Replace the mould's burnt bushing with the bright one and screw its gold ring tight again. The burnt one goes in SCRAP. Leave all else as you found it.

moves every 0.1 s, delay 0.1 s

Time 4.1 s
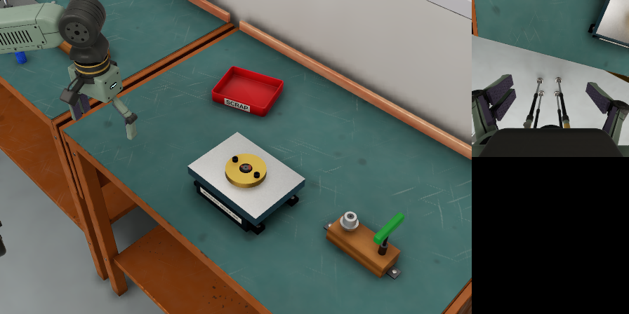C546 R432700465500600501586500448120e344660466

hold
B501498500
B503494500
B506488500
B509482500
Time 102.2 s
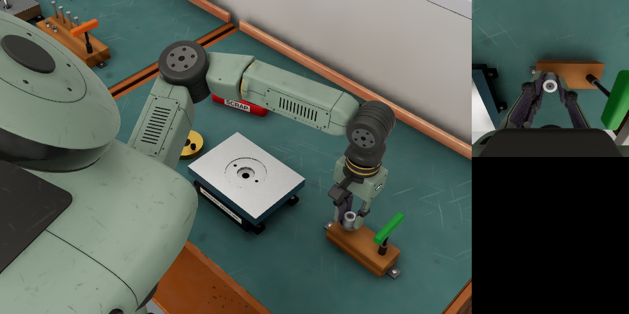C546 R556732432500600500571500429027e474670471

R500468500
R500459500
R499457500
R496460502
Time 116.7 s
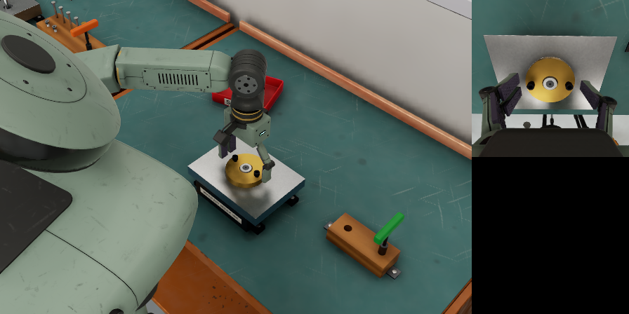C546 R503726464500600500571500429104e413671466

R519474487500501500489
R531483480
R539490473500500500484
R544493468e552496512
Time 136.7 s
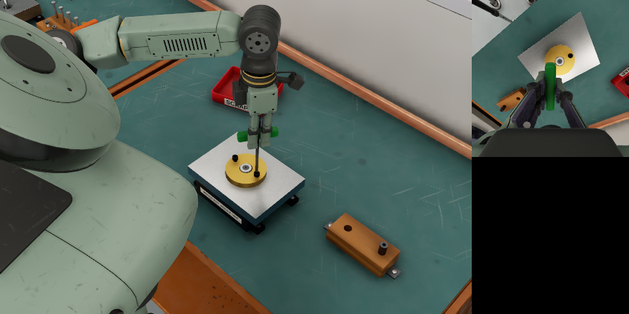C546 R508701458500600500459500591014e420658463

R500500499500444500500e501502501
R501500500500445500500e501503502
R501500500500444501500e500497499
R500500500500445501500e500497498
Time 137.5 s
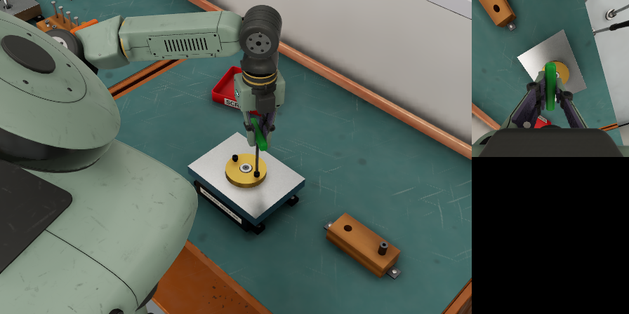C546 R509701458500600500407500463014e420658463

R500500500500448501500e498489493
R500502500500468500500
R500503500500488500500
R500504500
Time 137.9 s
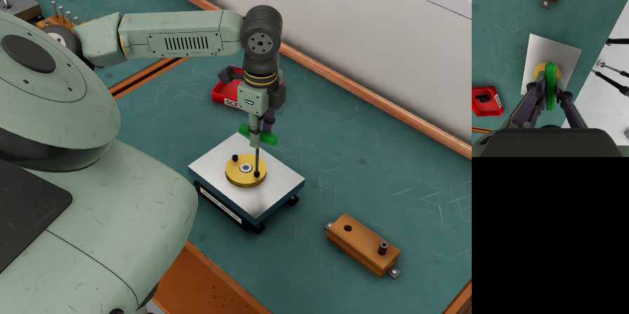C546 R509702458500600500454500411014e420654461

R500504500
R500503500
hold
hold
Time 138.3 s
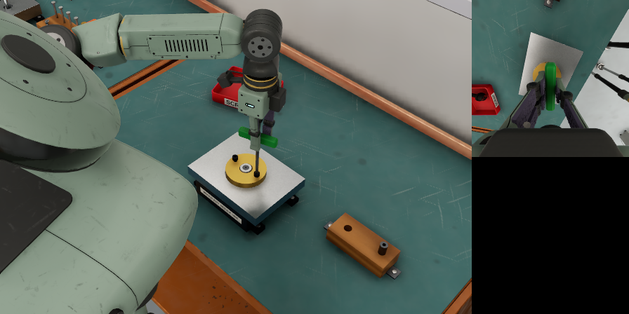C546 R509703458500600500454500411014e420654461

R500501500500523500500
R500501499500545499500e505527516
R499501500499554499500
R499501500499555500500
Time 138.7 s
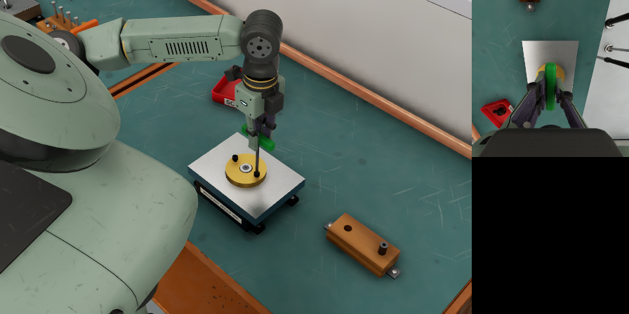C546 R509703458500600500416500446014e421663466

R499501500499556500500e505516509
R499501500500555500500e504509505
R499501500500556500500e501504502
R499501500500555500500e499497498
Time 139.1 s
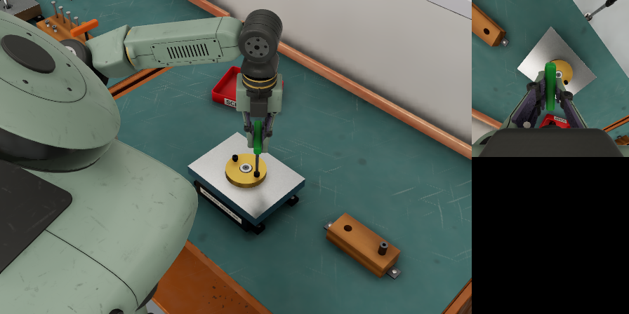C546 R509703458500600500403500524014e423668469

R499501500500556500500e499499499
R499501500500556500500e501502501
R500501501500555501500e500497499
R500501501500556501500e501499500
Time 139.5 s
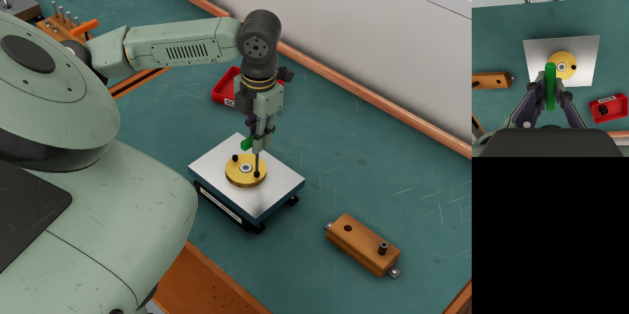C546 R508703458501600500451500587014e422667468

R500501501500556500500e501501501
R499501501500556500500e501501501
R500501501500555500500e500500500
R500501500500555500500e500499499
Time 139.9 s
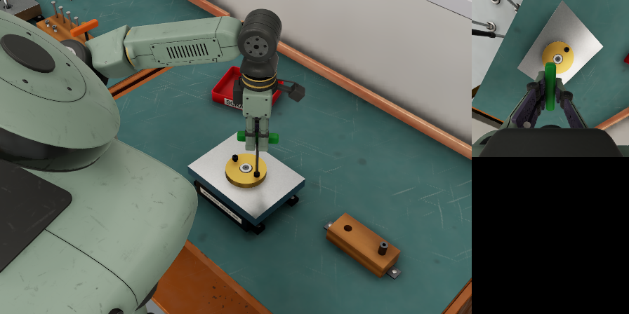C546 R508703458501600500530500595014e422668469

R500501501500556500500e500498499
R500501501500556500500e500499500
R500501501500555500500e501499500
R500501500501556500500e501499500
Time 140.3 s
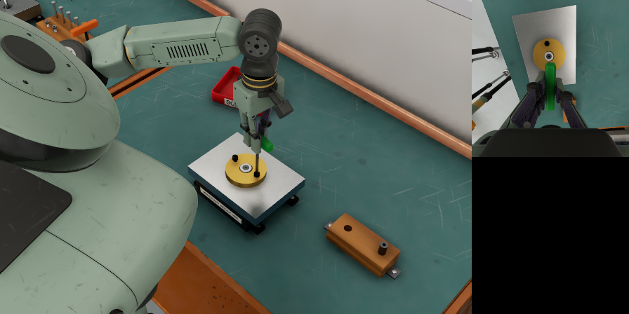C546 R508703458500600499590500544014e422668469

R500501500501557500500e501499500
R501501500500556500500e500499500
R501501500500555500500e501499500
R501501500500555500500e502503502
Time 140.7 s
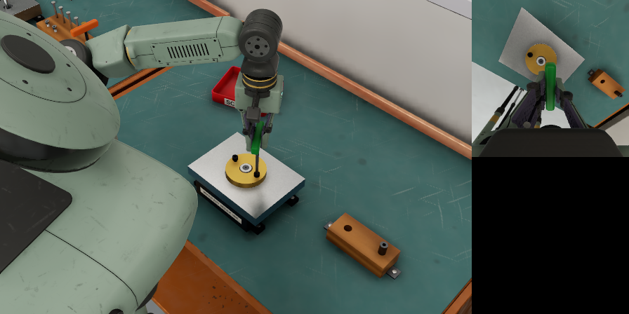C546 R509703458500600500593500462014e423667469

R500501500500555499500e500501500
R500500500500553499500e502505502
R500497500500533500500
R501494500500508500500
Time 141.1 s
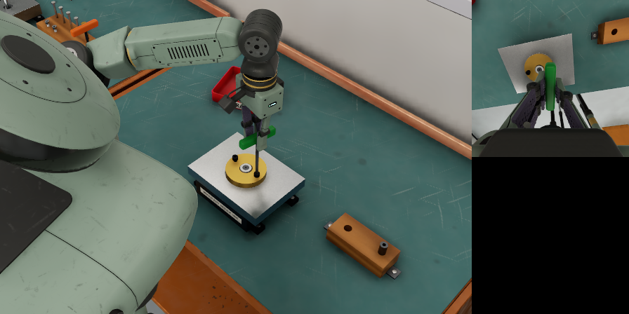C546 R509703458500600500549500413014e423669470

R500494500500479500500
R500497500501457500500
R499499500500446500500e492477487
R500499500500444500500
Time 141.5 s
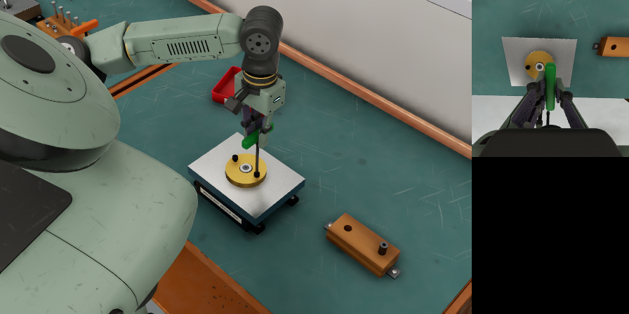C546 R509701458500600500585500448014e421662466

R499500500500445500500e496489493
R499499500500444500500e499494496
R500500500500444500500e498496497
R500500500500444500500e501500500
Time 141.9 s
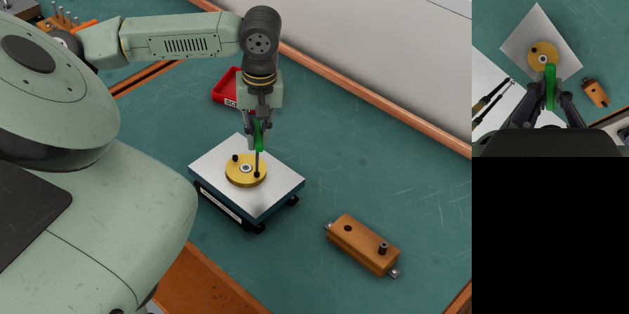C546 R508701458500600500596500526014e420658463

R499500500500445500500e501503502
R499500500500444501500e500501501
R500500500500445501500e501499500
R500500499500445500500e500499499
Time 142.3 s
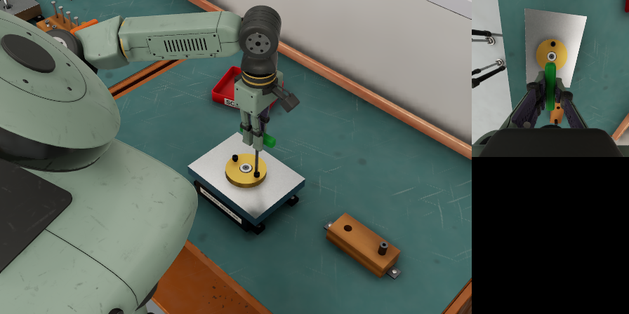C546 R508702458500600500547500588014e420658464

R500499499500444500500e499498498
R500499500500445500500e500499499
R500500500500445501500e501502502
R500500500500445501500e501503502
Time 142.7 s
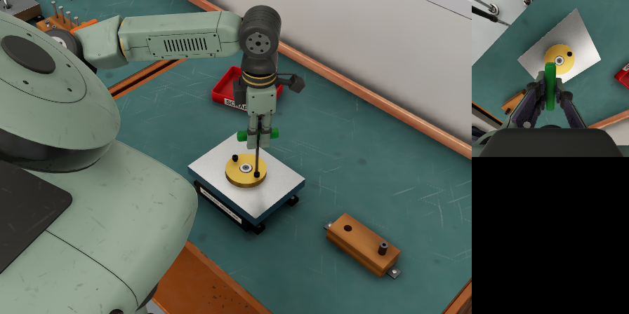C546 R508701458500600500468500595014e420658463

R500500499500444500500e501502501
R500499499501444500500e500500500
R500500500500444501500e500498499
R501500500500443501500e501497499
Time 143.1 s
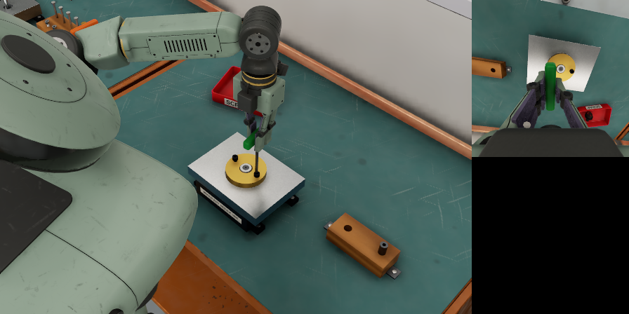C546 R508701458500600500409500542014e420658464

R501500500500444500500e500498499
R500499500501444500500e500501501
R500500500500443500500e500500500
R501500500500443500500e500499499
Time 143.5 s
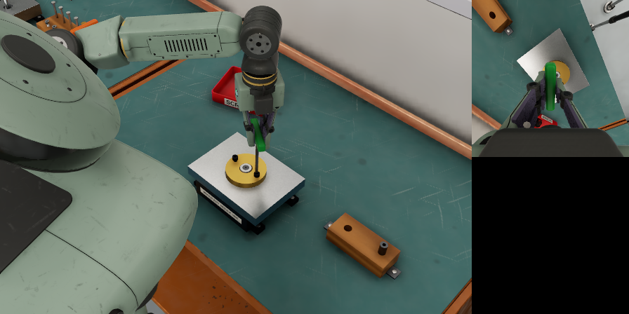C546 R509701458500600500408500462014e420658463

R500500500500444501500e499493496
R500500500500448501500
R501501500500467500500
R500503500500488499500
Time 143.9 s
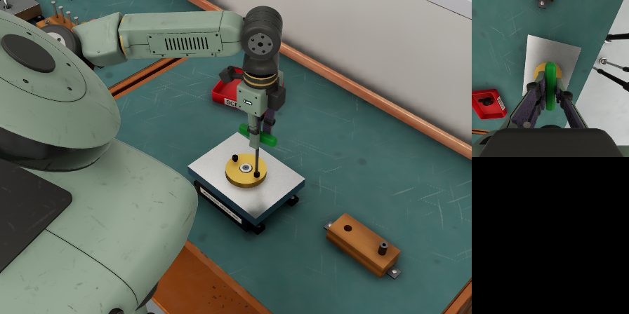C546 R509702458500600500453500412014e420653460

R500505501500498500500
R500505501e500505503
R500502500500500500500
hold
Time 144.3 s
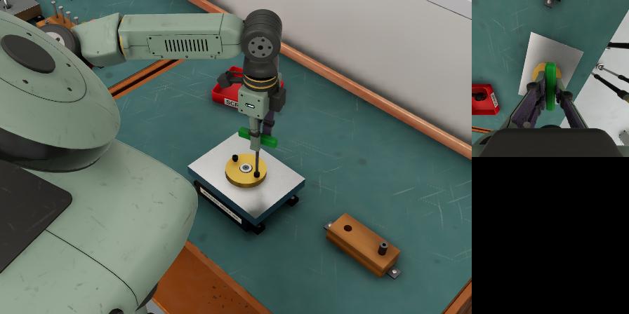C546 R509703458500600500455500411014e419654461

hold
R500501500500523500500
R500501499500546500500
R500501500500555500500
